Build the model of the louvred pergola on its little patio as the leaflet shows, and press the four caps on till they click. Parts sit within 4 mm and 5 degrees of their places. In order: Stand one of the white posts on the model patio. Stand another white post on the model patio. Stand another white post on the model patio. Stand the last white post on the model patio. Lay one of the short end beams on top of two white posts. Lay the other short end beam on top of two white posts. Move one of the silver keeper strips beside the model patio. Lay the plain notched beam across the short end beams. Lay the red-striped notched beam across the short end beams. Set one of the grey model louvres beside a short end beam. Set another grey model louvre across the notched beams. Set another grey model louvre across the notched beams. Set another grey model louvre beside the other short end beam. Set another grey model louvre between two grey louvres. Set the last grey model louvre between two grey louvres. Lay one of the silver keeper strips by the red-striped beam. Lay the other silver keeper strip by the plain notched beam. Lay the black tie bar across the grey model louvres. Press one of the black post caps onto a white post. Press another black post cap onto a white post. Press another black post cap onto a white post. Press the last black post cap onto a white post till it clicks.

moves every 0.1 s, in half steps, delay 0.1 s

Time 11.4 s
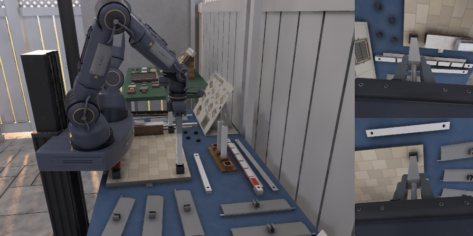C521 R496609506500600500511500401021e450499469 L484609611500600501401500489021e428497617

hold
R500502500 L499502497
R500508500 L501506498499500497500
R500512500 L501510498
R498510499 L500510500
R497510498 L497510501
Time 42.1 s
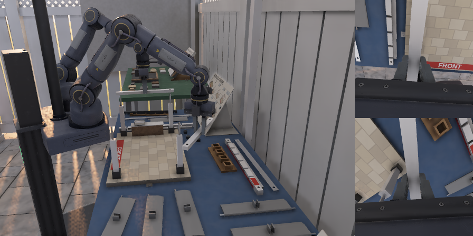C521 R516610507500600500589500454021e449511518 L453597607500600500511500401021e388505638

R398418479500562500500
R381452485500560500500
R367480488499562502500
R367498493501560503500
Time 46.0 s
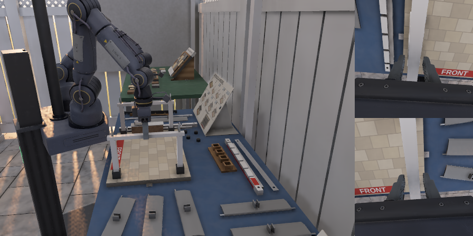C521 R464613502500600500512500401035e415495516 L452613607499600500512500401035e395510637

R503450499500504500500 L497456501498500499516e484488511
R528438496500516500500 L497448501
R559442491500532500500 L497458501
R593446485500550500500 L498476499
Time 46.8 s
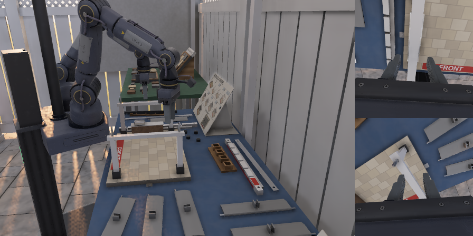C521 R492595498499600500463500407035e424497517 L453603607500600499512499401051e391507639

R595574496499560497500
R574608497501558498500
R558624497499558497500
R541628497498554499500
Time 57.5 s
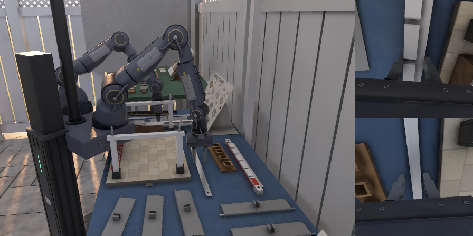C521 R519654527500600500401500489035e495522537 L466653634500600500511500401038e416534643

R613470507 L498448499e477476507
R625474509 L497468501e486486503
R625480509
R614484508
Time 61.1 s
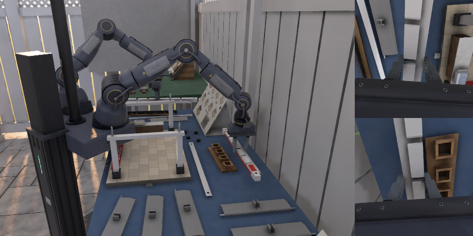C521 R562644533500600500401500488038e504537545 L465619646500600500495500400038e399519648

R418412560500496500500 L493386554500520500500
R414412563500496500500 L495390551500520500500
R411412563500496500500 L494398545501518498500
R409414562499496502500 L496422535501512498500
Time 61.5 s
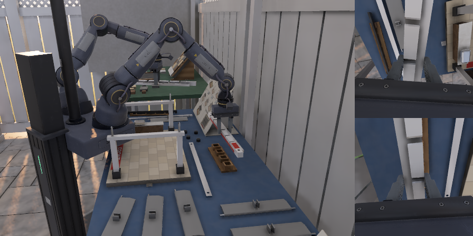C521 R545627545501600500401501486038e489516549 L464596657500600499480499402038e390514650

R407414566501496503500 L496442526501508498500
R406418565501496503500 L496470514500504500500
R406422565500494500500
R404424564500494500500
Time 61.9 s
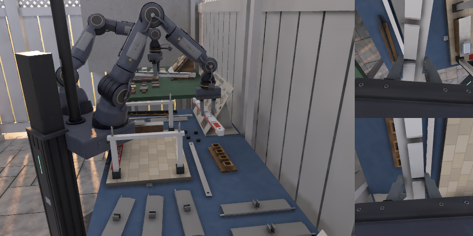C521 R527610559500600500401500483038e471501548 L464586662501600500475500403038e387512650

R398426565500492500500
R397434564502488501500
R391440565502482501500
R389452564499476502500
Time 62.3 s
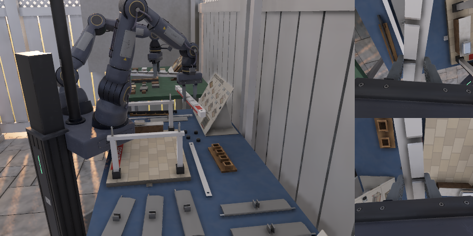C521 R507596572501600500403501476038e455494535 L464586661501600500475500403038e387512650

R384460566499472502500
R382468565500468500500
R380474564502466501500
R385478557502468501500
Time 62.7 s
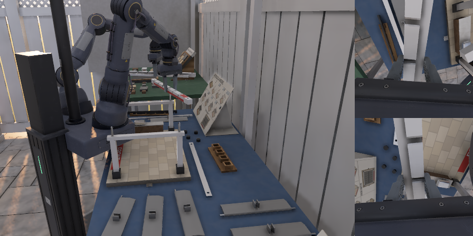C521 R484589586501600500410501457038e451494525 L464586661501600500475500403038e387512650

R391482554501472503500
R413486541499478502500
R440490530500484500500
R466494517
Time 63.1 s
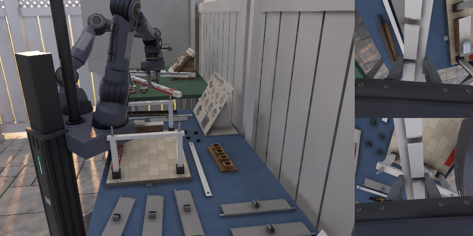C521 R464586596500600499420500441038e450493526 L464586662501600500475500403038e387512650

hold
hold
hold
R498496499
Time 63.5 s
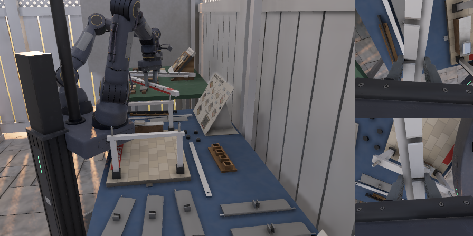C521 R462586597500600500421500439038e449493528 L464586661501600500475500403038e387512650

hold
B499501495
B498502487
B496504477
B494506467
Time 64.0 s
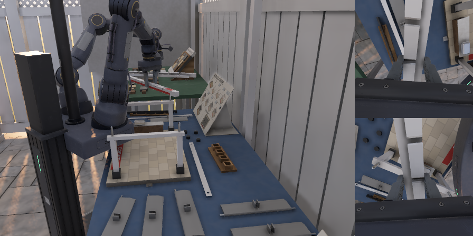C521 R462586595500600500419500441038e448493527 L466586660501600500473500404038e388512650

B492507457
B491508449
B490510441
B489512434
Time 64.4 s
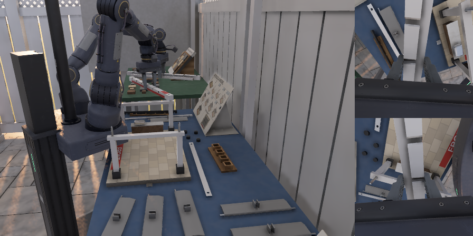C521 R461586584500600500412500452038e440493519 L473586647501600500460500408038e394512648

B488513428
B487513423
B486514419
B486514416
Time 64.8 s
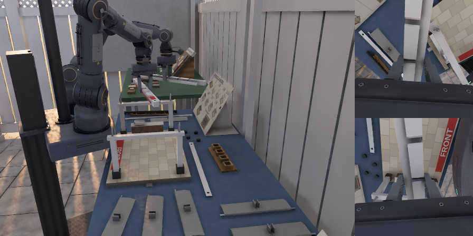C521 R457586567500600500404500471038e423493508 L482586626500600499442500419038e405512644

B486515416
B486515413
B486515414
B486515415
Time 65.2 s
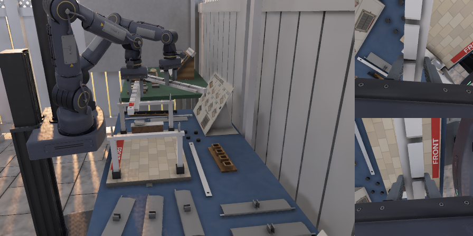C521 R448586548500600500400500495038e401493499 L487586599500600499424500435038e416512635

B486514421
B487513425
B488512429
B490511437
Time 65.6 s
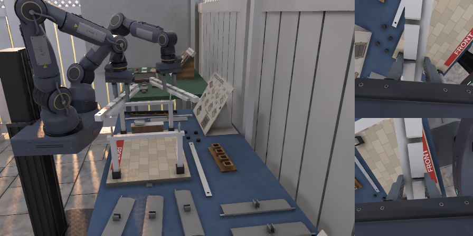C521 R436586533500600500402500518038e378493496 L485586574500600499411500454038e424512625

B490510443
B492508451
B493506460
B495505469
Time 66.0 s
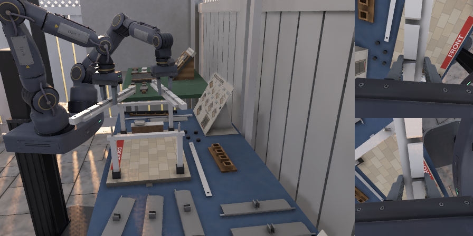C521 R425586525500600500406500533038e362493497 L480586558500600499405500468038e429513616

B496504479
B498502489
hold
hold
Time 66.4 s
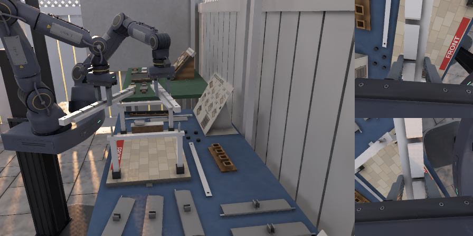C521 R422586522500600500408500538038e355493498 L478586552500600499404500473038e430512613

hold
hold
R499498506500498500500 L501498503
R504504525500488500500 L514510511500508500500
R509510552500474500500 L531524523500516500500
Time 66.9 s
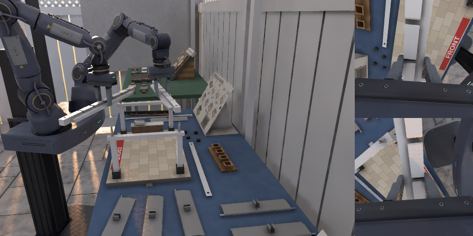C521 R422586522500600500407500538038e356493498 L479586552500600499404500473038e430512613

R514518583500460500500 L542534532500520500500
R518522599500452500500 L544534531500520500500
R516526603500450500500 L531532523500514500500
R516528591500458500500 L514528511
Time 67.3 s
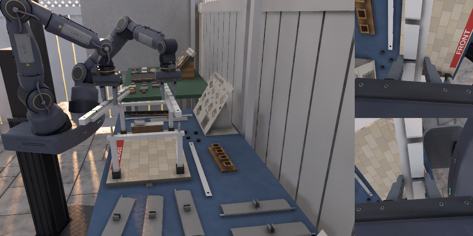C521 R425590537500600499401500513038e364491507 L486592557499600499401499486038e435517614

R509528563501472498500 L501516503
R504526537501482498500
R500516516
hold
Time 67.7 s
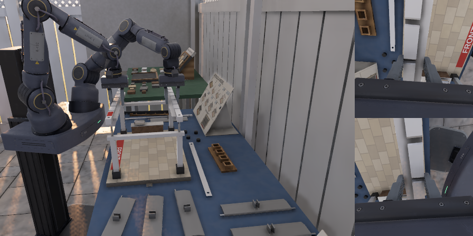C521 R428596551500600499401500490038e373492517 L489597559499600499401499488038e437519614

R498498499
hold
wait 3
L497496498
hold
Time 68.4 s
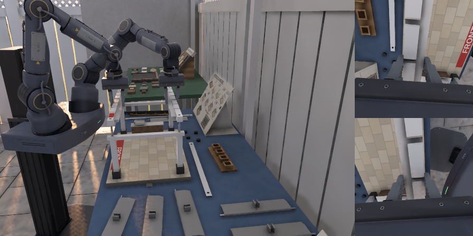C521 R428597551501600500401500489038e374492517 L489597559499600499401499488038e437519614

hold
hold
R498498499
R497502498 L498502499499502497500
R497506498 L500506500
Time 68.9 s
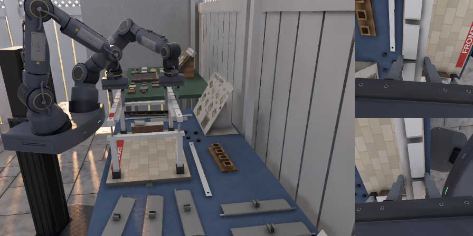C521 R428597551501600500401501489038e374492517 L488597558499600499401499488038e437519614

R497508501 L500508500501502498500
R497508501 L500508500
R497508501 L498508499
R498508499 L497508501
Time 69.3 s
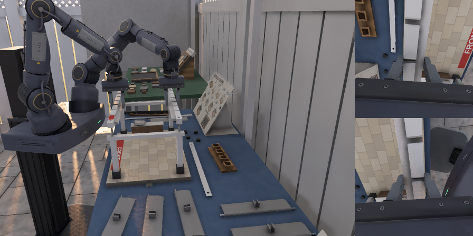C521 R428600551500600500401500489038e375492518 L489599558500600500401500490038e437519614

R497510501 L497510501
R497506501
hold
hold
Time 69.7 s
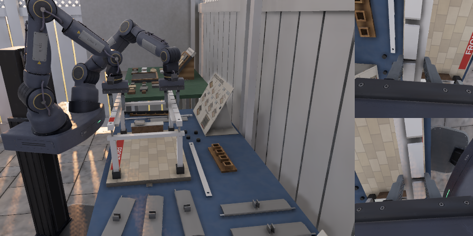C521 R428602551501600500401501489038e376493519 L489601558500600500401500490038e438520614

R497512501 L497512501
R497528501 L497528501
R497536501 L497538501
R498534499500500500513 L497534501500500500513
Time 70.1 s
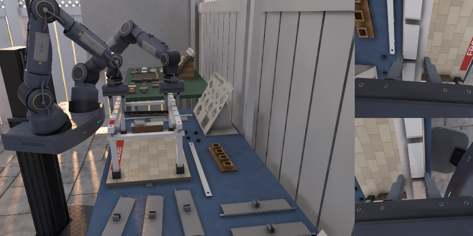C521 R428606551500600500401500489038e378493520 L489605558500600500401500490038e438521614

R498520499 L497518501
R497508501 L497506501
hold
hold
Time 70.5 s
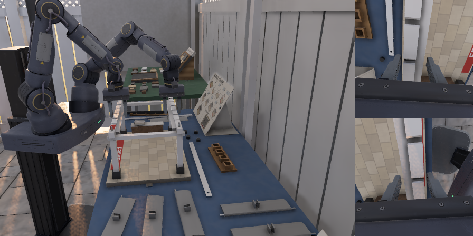C521 R428610551500600500401500489051e381494523 L489609558500600500401500489051e440522613

R498498499
hold
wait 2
R497472501 L498472499
R499448497 L498448503
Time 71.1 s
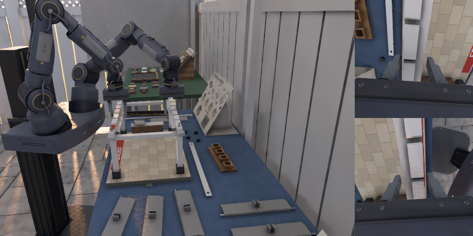C521 R428609551500600500401500489051e381494523 L489609558500600500401500490051e440523613

R499444483500494500500 L495442516
R502456462500488500483 L494454538500500500483
R509466426500478500500 L492466577
R515470393500470500500 L489470608
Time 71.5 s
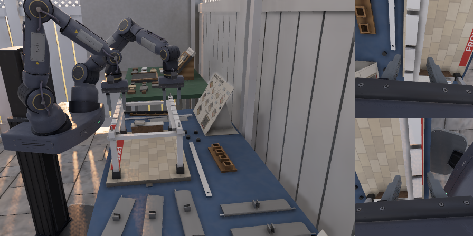C521 R428599546501600500401501483051e375492516 L488599563500600500401500490051e436518616

R515474374499462502500 L487474627500498500500
R515476365499458502500 L485476635
R517480366500456500500 L484482637
R521486363498454499500 L484490637502498501500
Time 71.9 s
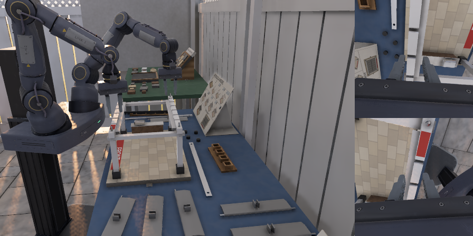C521 R432594520500600501409500458034e369493504 L486594589501600499401501489034e428511632

R522504366498454499500 L485504635
R525526368498454499500 L487520632
R524546374498458499500 L488540626500498500500
R523558376498458499500 L488556626
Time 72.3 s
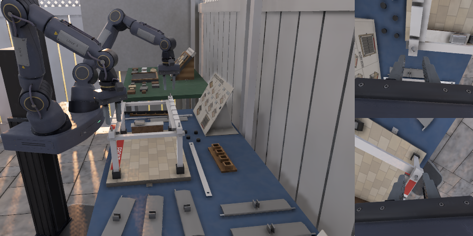C521 R436596492500600500427500431034e369494497 L484596617500600500401500488034e418507645

R521568387498460499500 L488568614
R521576387498460499500 L488578614e506526545
R518584392498460499500 L489586605500502500500
R517588398498462499500 L487590600
